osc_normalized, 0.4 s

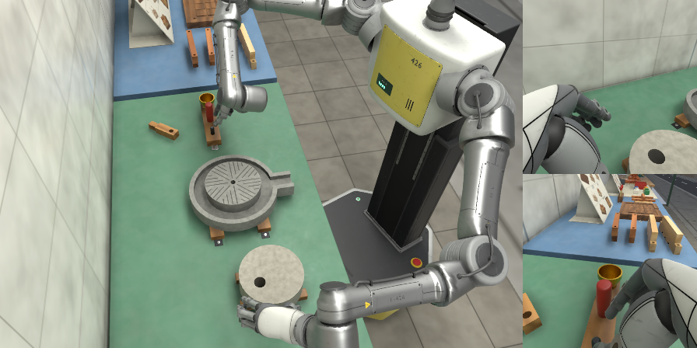R 522 -379 105, 46 -24 -86, -47 -88 -1, 18, tips 15 26 134, 16 74 135, 7 47 81, -11 44 71. L 728 303 163, -27 -53 -80, -86 51 -6, 104, tips 9 10 133, 25 -112 135, 6 -113 135, -11 -113 131. Base. Camera 981 665 1143, -34 -55 -76, -86 51 1

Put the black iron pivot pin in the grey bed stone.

[0.059, -0.064, -0.302, -0.016, -0.004, -0.015, 0.66, 0.000, 0.000, 0.000, 0.000, 0.000, 0.000, 0.000, 0.000, 0.000, 0.000, 0.000, 0.000, -0.018, -0.126, -0.307, -0.029, 0.112, -0.057, -1.00, 0.000, 0.000, 0.000, 0.000, 0.000, 0.000, 0.000, 0.000, 0.000, 0.000, 0.000, 0.000, 0.000, 0.000, 0.000]
